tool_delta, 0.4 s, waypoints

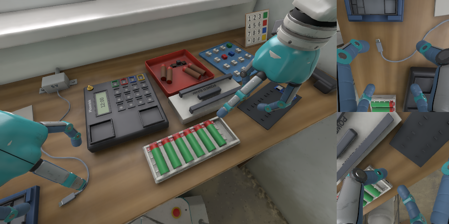R 182 231 206, -1 100 1, 48 1 -88, 26, tips 0 -20 123, 96 0 108, 0 19 123, -96 0 109. L -182 238 62, -1 100 0, -94 -1 35, 91, tips 0 52 123, 52 0 123, 0 -52 123, -52 0 123. Base. Head -7 53. Camera 312, 0 80 60, 100 0 0

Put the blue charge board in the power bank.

R653494511499501487496t500504500i499500500m500498501r500500499 L500500500500500500501t500501500i500500500m500500500r500500500 B500500500
